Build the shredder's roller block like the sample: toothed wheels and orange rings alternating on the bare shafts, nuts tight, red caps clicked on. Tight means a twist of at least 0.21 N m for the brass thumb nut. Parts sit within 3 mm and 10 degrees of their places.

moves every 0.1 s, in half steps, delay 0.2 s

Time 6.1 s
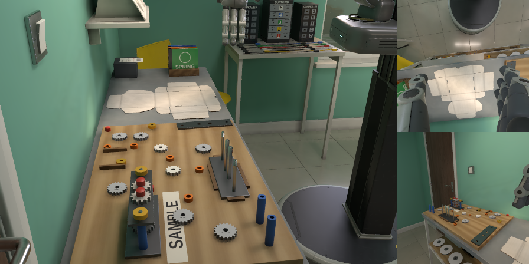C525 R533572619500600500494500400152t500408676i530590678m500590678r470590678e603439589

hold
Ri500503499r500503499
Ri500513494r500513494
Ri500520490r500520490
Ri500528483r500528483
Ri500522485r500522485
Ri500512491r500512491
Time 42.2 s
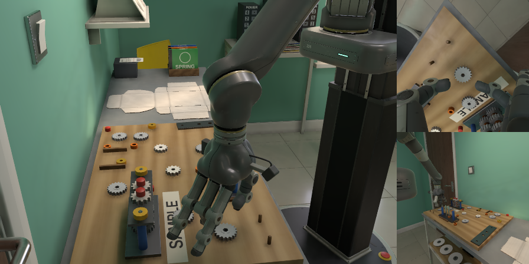C525 R515623405500600502432501427049t500463659i530621660m500535661r470622659e573490452

Ri500502498
hold
R498502501
R498514501
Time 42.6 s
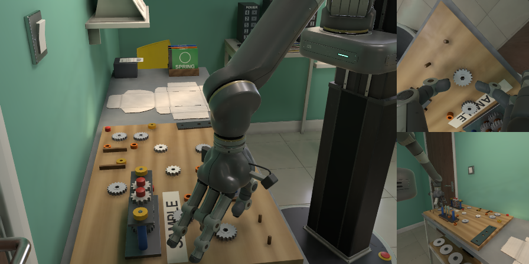C525 R515626406500600501432500427049t500463659i530624657m500535661r470622659e573491451

R501526502
R500530500
R500524500
R501514502
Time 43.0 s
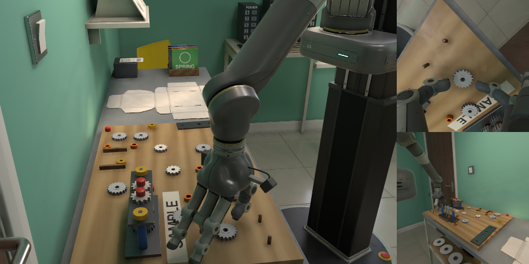C525 R515629406500600501432501427049t500463659i530625657m500535661r470622659e572493451

hold
R500500500
hold
Rt500504498m500496499r500503497
Rm500495499
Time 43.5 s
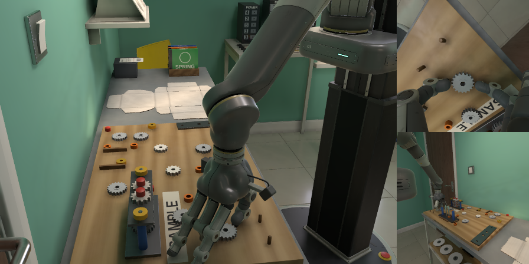C525 R515632406500600501432500427049t500463659i530625657m500535661r470622659e572496450

Rt500504499
Rm500495500r500503497
Rt500502500m500499500
Rt500505499i500498502m500495498r500502498
Ri500494505r500500499
R500498500i500493506r500499500
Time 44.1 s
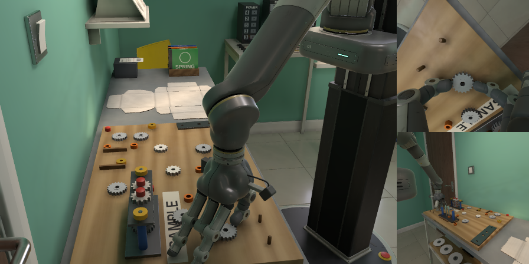C525 R515632406500600501432500427041t500466658i530625657m500531660r470621660e572496450

R500494500
R500480500i500495504r500502499
R500460504t500505498i500495503m500494498r500502498
R502438520499508498500
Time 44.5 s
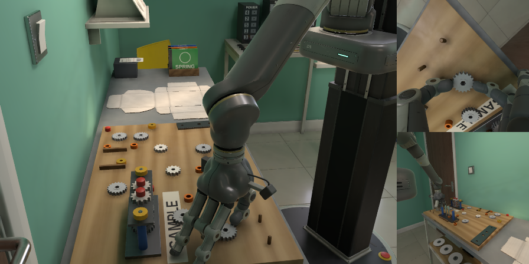C525 R515631406500600501432500427039t500468658i530618663m500530660r470615665e572495450

R503422539499516498500t500506498i500495504m500492498r500498501e523430521
R505424563500524500500i500494504m500491497r500493505e529424527
R510436579500530500500t500506498i500493505r500492505
R511450590502534499500t500507497i500495503m500489496r500492505
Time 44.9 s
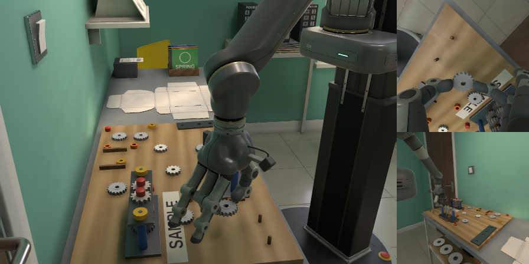C525 R515617412500600500426500433039t500468658i530613666m500531660r470616664e575484454

R508458596502538499500i500495503m500488496r500493504
R510468600502538499500t500508497i500496502m500487495r500493504
R511474602502538499500i500495503r500493504
R510484600502538499500t500509496i500495503m500486494r500494504
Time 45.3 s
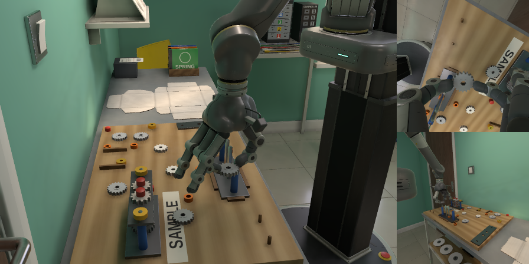C525 R517607432500600499411499455039t500468658i530605671m500531660r470606670e580469462

R508494594502536499500t500510496i500494503m500485494r500494503
R507504574502528499500
R504510548502520499500
R503508521i500497501r500498501
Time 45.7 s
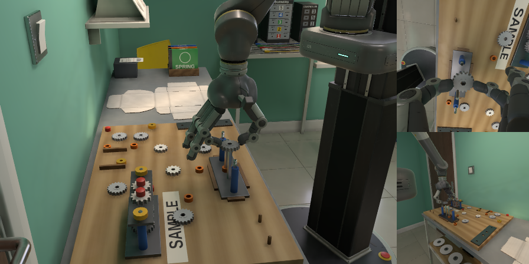C525 R520604453500600499402500482039t500468658i530599674m500531660r470598675e581459470

hold
hold
R500500500
hold
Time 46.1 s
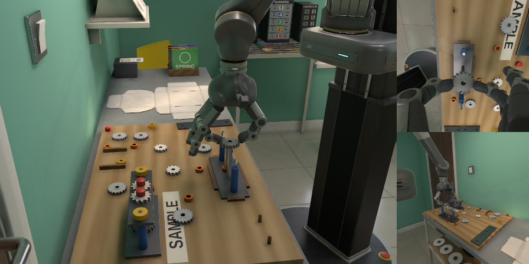C525 R520605457500600500401500488039t500469658i530596676m500531661r470596676e580458471

R503504501500502500500
R503510501e501508490
R503518501
R500524500
R500536500
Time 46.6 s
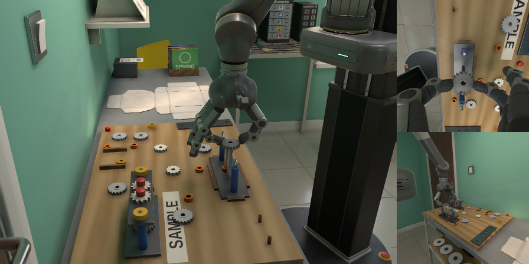C525 R521607458500600500401500488039t500469658i530595676m500531661r470596676e580459470

R500548500
R500552500
R500552500
R500552500
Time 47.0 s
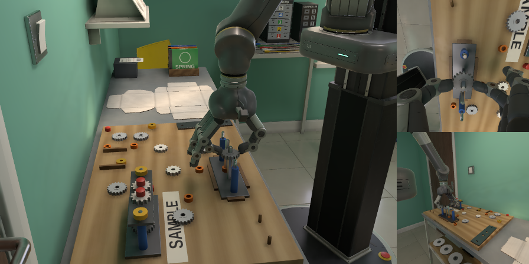C525 R521615458500600500401500488039t500469658i530595676m500531661r470596676e576464467

R499550503
R501538502
R500524500
R500510500
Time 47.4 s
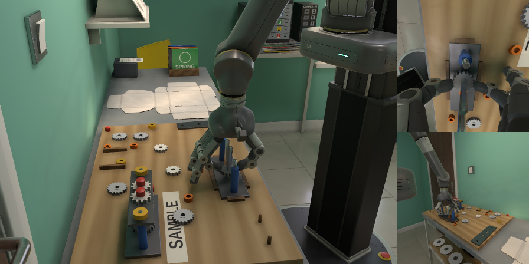C525 R521627458500600500401500488039t500469658i530595676m500531661r470596676e569472464

hold
hold
Rt500505498m500492497
Rt500501500m500499500
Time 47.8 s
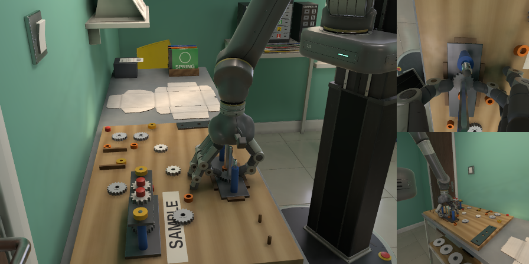C525 R521630458500600500401500488039t500469658i530595676m500531660r470596676e568474464

R500500500t500498500m500501500
R500496500t500497500m500503500
R500482500t500496500m500504500
R498464501i500510495m500502500r500510495
R497436502i500519489r500517491
R490414508i500520488r500517490e543448520
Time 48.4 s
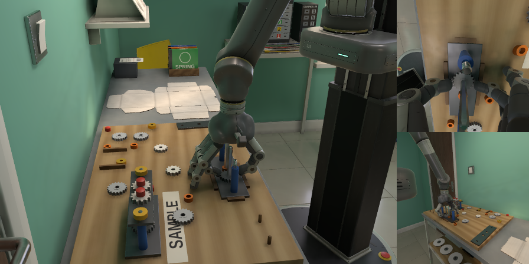C525 R521628458500600500401500488043t500466658i530595676m500533661r470596676e568473464

R470410521i500518488r500516489
R449422535502498499500t500499499i500511492r500512491
R427452550502496499500i500507494r500510492
R413480557i500504497r500506495
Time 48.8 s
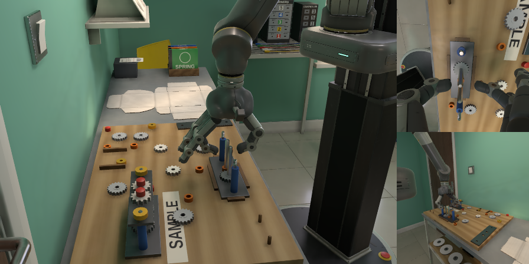C525 R518611460500600500401500488046t500465659i530617664m500534661r470614666e575462469

R409502559500496500500
R409514559500496500500r500502498
R412526560500496500500e429540516
R412532560
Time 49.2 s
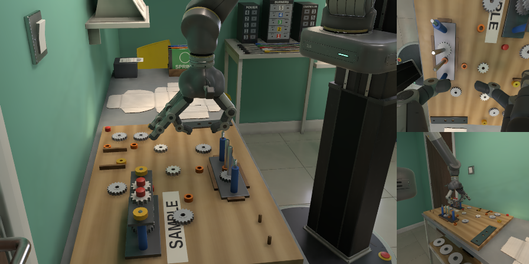C525 R500605471500600500401500485046t500464658i530624657m500534661r470624658e565462476

R414536559500498500500r500502498
R415538556498496501500r500503497
R415542556499496503500
R416542555
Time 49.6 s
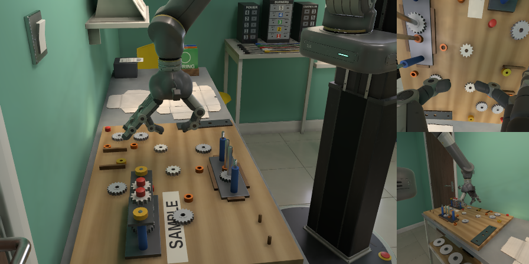C525 R480612484501600500401501483047t500464658i530624657m500534661r470622659e549472480

R420542553499498503500
R423538552499496503500
R438528541e462550526
R458516528
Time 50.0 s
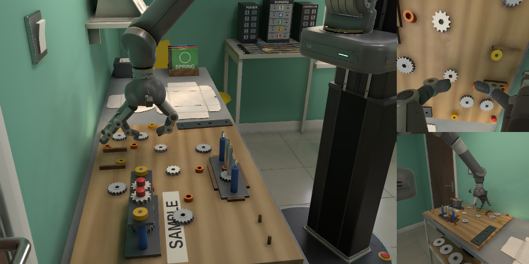C525 R462621497501600500402501481047t500464658i530624657m500534661r470622659e534486488

R480506513
hold
hold
hold
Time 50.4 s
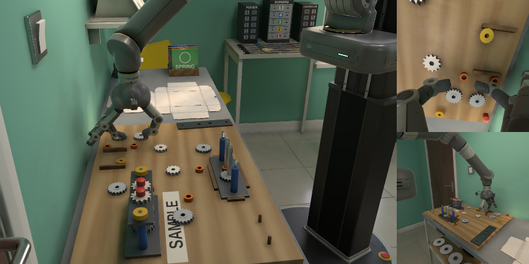C525 R452625504501600500402501480047t500464658i530624657m500534661r470622659e527494493

hold
hold
hold
R501500497
hold
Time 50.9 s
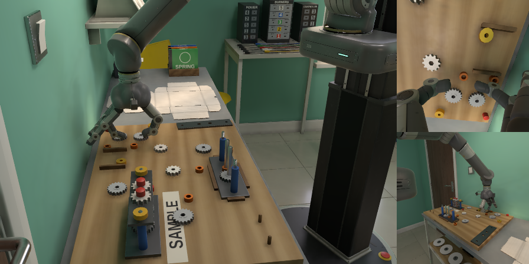C525 R452625504500600500402500479047t500464658i530624657m500534661r470622659e528494493

hold
hold
R500506500t500507500m500493499r500502498
R500512500t500511500m500489499
R497514499m500489499
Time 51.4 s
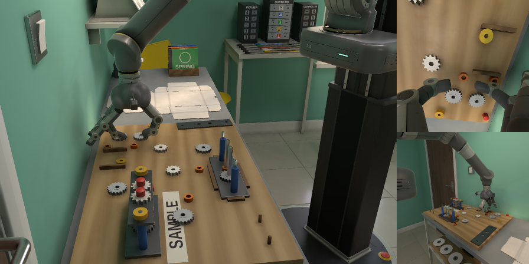C525 R452625503500600500402500479047t500464658i530624657m500534661r470622659e528494493

R497514499t500504500m500495500r500503497
R499514498t500502500m500497500
R500514500t500501500
R500514500t500502500
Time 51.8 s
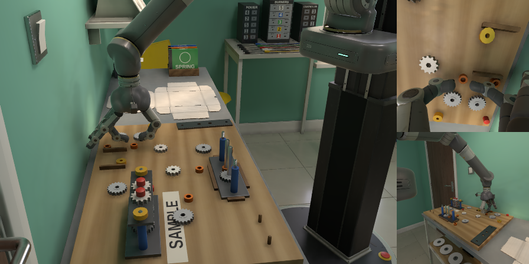C525 R452628503500600500402500479027t500473658i530624657m500523660r470621660e527496493

R498514501t500501499i500499501m500496499r500503497
R498508501t500502500i500500499m500500501r500504496
Rt500502499i500499501m500497499r500503497
Rt500501500i500501499m500502500r500505496
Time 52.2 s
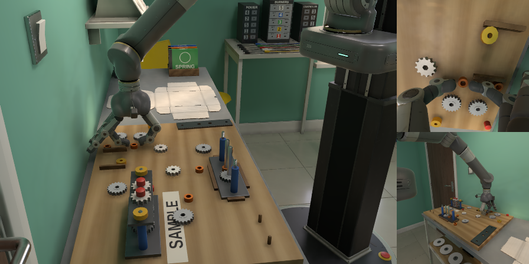C525 R452632503500600500402500479024t500474658i530624657m500521660r470621661e526498493

Rm500501500
Rt500504500m500497501
Rt500505500
Rt500505500m500495500
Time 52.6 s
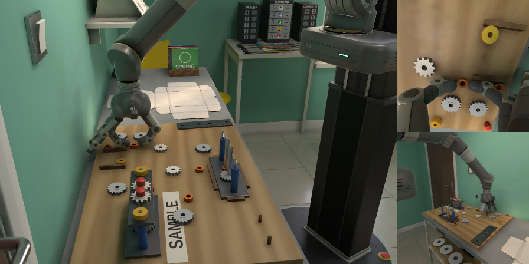C525 R452632503500600500402500479022t500476658i530624657m500521659r470622660e526498493

Rt500504500m500495500
Rt500499500m500499500
Rt500501499i500498502m500496498r500500499
Rt500503497i500493506m500493496r500496503
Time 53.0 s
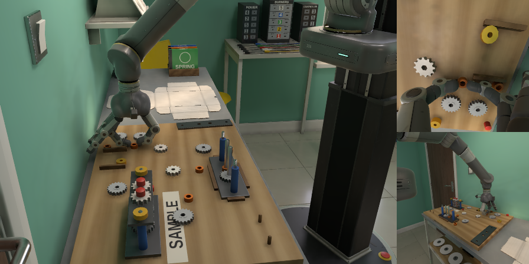C525 R451632503500600500402500479014t500480658i530624657m500517660r470623659e526498493

Rt500502498m500496497r500495504
Rt500504498i500492506m500494497r500497502
R500498500i500492506r500499500
R500492500t500505498i500492506m500493497r500500499
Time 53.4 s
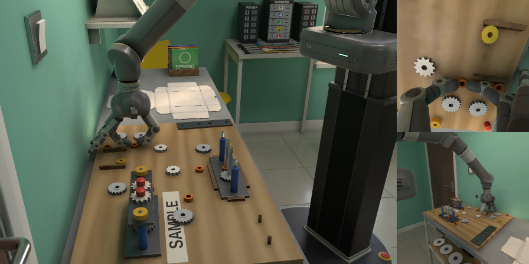C525 R452632503500600500402500479014t500479658i530619661m500517660r470616665e526498493

R502476499i500492505m500492497r500501499
R507460496t500506497i500492505m500491496r500501499
R525444484i500493504m500490496r500501499
R546434468t500507497i500492505m500490495r500501499
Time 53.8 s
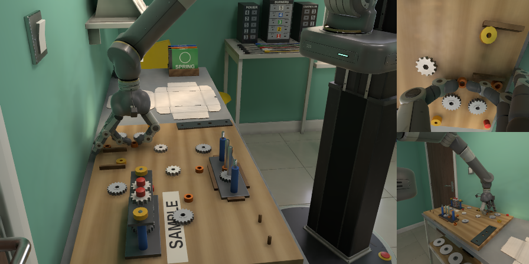C525 R452629503500600500402500480014t500479658i530610668m500517660r470609670e527496493

R568440453
R582452446i500494503r500503498
R584464442501498497500e565446460
R586472441
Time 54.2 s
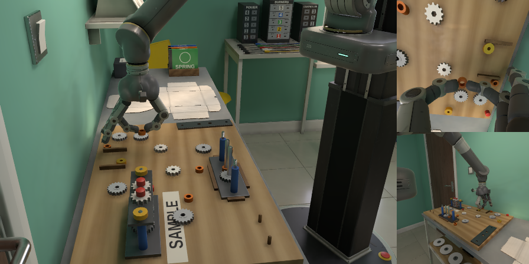C525 R461617497499600500402499480014t500479658i530601674m500516660r470604673e535482489

R589478442i500497501
R591480441
R591484441
R590486439
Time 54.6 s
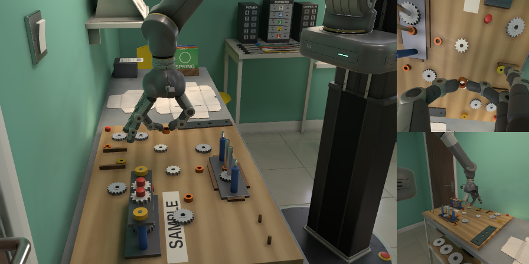C525 R480610484499600500402499479014t500479658i530597675m500516660r470604673e550470481

R588488440
R589490442e568478474
R587492443
R583494443
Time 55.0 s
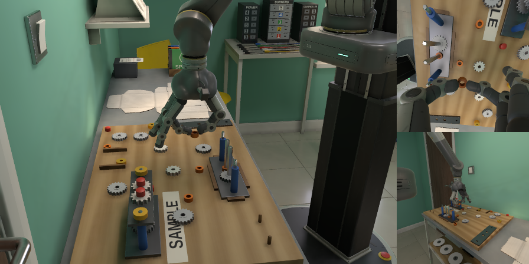C525 R500606470500600500402500479014t500479658i530595676m500516660r470604673e565462476

R564496455
R544500471
R522500486
hold
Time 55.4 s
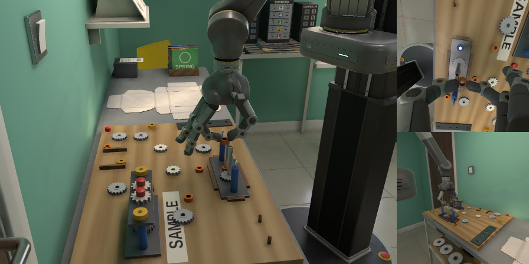C525 R518605459500600500402500479014t500479658i530595676m500516660r470604673e578459472

hold
R500500500
hold
R498508501
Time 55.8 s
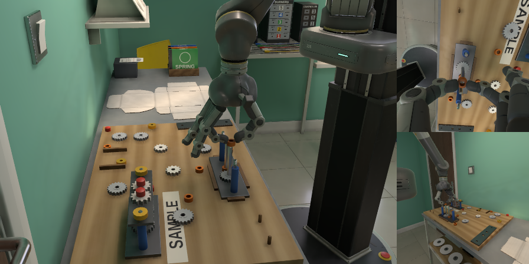C525 R520605457500600500402500479014t500479658i530595676m500516660r470604673e580458471

R497516502
R498526501
R500534500
R500546500
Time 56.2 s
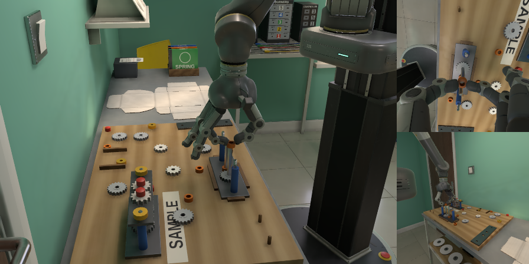C525 R520607457500600500402500479014t500479658i530595676m500516660r470604673e579459471

R497554499
R500558500
R500554500
R500542500i500499500m500491496
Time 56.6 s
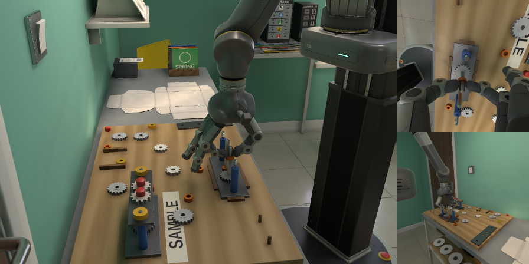C525 R520617457501600500402501479013t500480658i530595676m500516660r470604673e573465467

R500528500t500507496m500490495
R501514502m500491496r500503498
Rt500504498m500495498
Ri500503499r500505497
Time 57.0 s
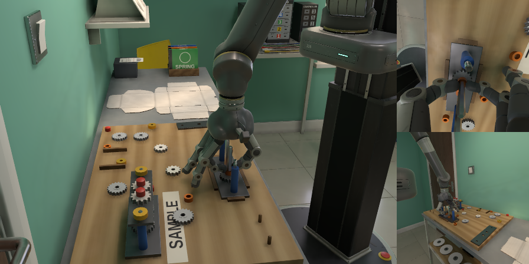C525 R520626457500600500402500479013t500480658i530594676m500516660r470604673e568471465

Rt500503498i500505498m500496498r500506496
Rm500497499r500504497
R500498500t500501500i500499500m500499500r500499500
Rt500499500i500496501m500501500r500498502
